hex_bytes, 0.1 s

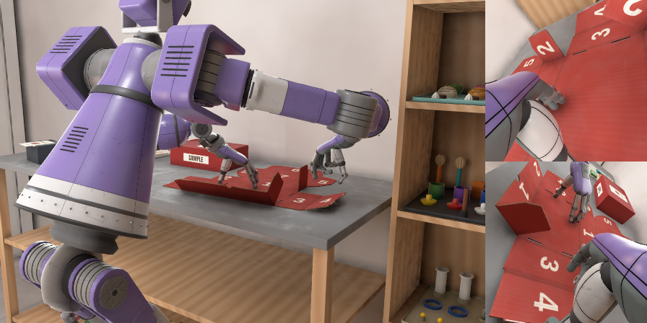R 250 349 1381, 2 100 -1, -70 2 72, 49, tips 18 7 120, 17 93 123, 5 49 101, -10 40 66. L -15 418 1552, 4 100 1, -99 4 -10, 96, tips 15 12 123, 21 -106 124, 4 -105 126, -13 -107 122. Base. Camera 433, 0 21 98, 100 -1 0

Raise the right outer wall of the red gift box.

8008008008008008000008107EF7FD8128097FF8088477FF80080080080080080080080080013C8008008008008008007F87F87F0800800800800800800
